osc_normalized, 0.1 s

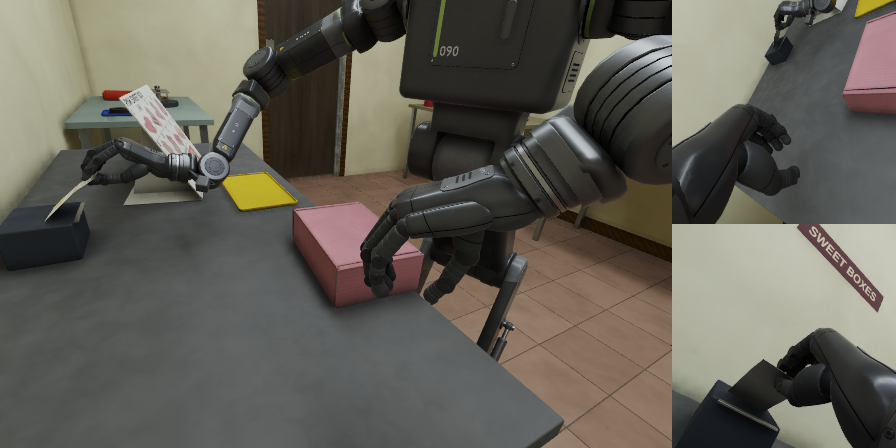R 550 -497 920, 85 -32 -42, 40 -15 91, 0, tips 15 43 123, 21 53 125, 4 53 125, -12 48 120, -27 50 109. L 443 134 948, 5 -13 -99, -35 93 -14, 30, tips 15 -24 124, 21 -70 125, 4 -69 125, -12 -70 122, -27 -72 109. Base. Camera 709 257 1143, -69 -58 -43, -66 75 5

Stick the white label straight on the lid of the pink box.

[-0.021, 0.007, 0.088, 0.000, 0.000, 0.000, 1.00, 0.000, 0.000, 0.000, 0.000, 0.000, 0.000, 0.000, 0.000, 0.000, 0.000, 0.000, 0.000, 0.000, 0.000, 0.000, -0.002, -0.001, 0.001, 0.000, 0.000, 0.000, 0.39, 0.000, 0.000, 0.000, 0.000, 0.000, 0.000, 0.000, 0.000, 0.000, 0.000, 0.000, 0.000, 0.000, 0.000, 0.000, 0.000, 0.000, 0.000]
